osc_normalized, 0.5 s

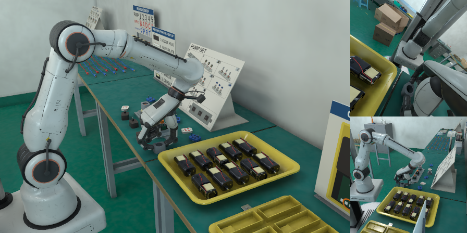R 443 -55 8, 0 0 -100, -96 29 1, 20, tips 24 38 154, 24 95 156, 9 64 89, -14 60 80, -31 59 72. Base. Camera -145 -846 585, 59 69 -42, 76 -65 -2

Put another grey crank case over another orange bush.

[0.043, 0.041, 0.215, 0.000, 0.001, 0.181, 0.92, 0.000, 0.000, 0.000, 0.000, 0.000, 0.000, 0.000, 0.000, 0.000, 0.000, 0.000, 0.000, 0.000, 0.000, 0.000, 0.000, 0.000, 0.000]
